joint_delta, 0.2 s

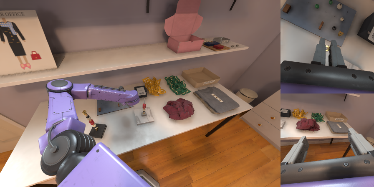R joints 3 10 -103 127 46 140 -119, 317 -460 1159, 84 53 -12, 53 -76 38, 94. L joints 102 74 59 125 9 115 85, 447 413 983, 25 59 -77, 93 -38 1, 14. Torso joints 824. Head 34 45. Camera 117 46 1543, 59 40 -71, 56 -83 0

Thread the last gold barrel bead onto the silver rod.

R499499499499500499499500 L524466528578488571453487 T501
